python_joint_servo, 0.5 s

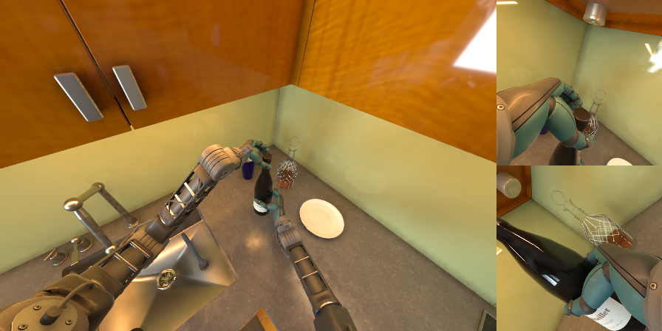R joints 53 -14 -85 29 -138 -25 -75, 618 273 122, -3 100 0, 100 3 1, 79, tips 15 4 124, 20 103 125, 4 93 126, -13 95 122. L joints 26 32 -7 121 20 -77 80, 617 268 344, 58 -51 -64, -72 -68 -11, 60, tips 15 -9 124, 24 -84 126, 6 -84 125, -10 -40 66. Torso joints 488. Base. Camera 225 50 741, 57 44 -70, 61 -79 0
right.servo_j([0.929, -0.246, -1.479, 0.498, -2.402, -0.437, -1.313])
right.gripper.move(0.079)
right.move_thumb(0.015, 0.004, 0.124)
right.move_index(0.020, 0.103, 0.125)
right.move_middle(0.004, 0.093, 0.126)
right.move_ring(-0.013, 0.095, 0.122)
left.servo_j([0.447, 0.552, -0.115, 2.111, 0.350, -1.352, 1.389])
left.gripper.move(0.060)
left.move_thumb(0.015, -0.009, 0.124)
left.move_index(0.024, -0.084, 0.126)
left.move_middle(0.006, -0.084, 0.125)
left.move_ring(-0.010, -0.040, 0.066)
torso.move(0.488)
base.move(0.000, 0.000, 0.000)

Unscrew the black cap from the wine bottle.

right.servo_j([0.931, -0.244, -1.479, 0.505, -2.400, -0.428, -1.309])
right.gripper.move(0.064)
right.move_thumb(0.019, 0.051, 0.114)
right.move_index(0.020, 0.083, 0.129)
right.move_middle(0.004, 0.080, 0.124)
right.move_ring(-0.013, 0.091, 0.122)
left.servo_j([0.581, 0.692, -0.086, 1.849, 1.021, -1.277, 0.743])
left.gripper.move(0.044)
left.move_thumb(0.015, -0.016, 0.124)
left.move_index(0.024, -0.078, 0.125)
left.move_middle(0.006, -0.078, 0.126)
left.move_ring(-0.010, -0.040, 0.065)
